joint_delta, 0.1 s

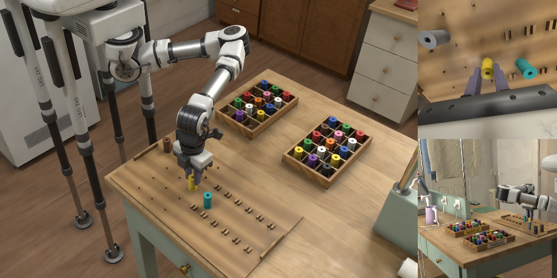R joints -47 103 89 119 78 84 17, 649 -102 955, 0 -1 -100, 100 1 0, 25. Torso joints 642. Base. Camera 1236 -663 1874, -50 53 -69, 73 69 1

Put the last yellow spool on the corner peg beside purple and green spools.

R498511482496482512503475 B500500500
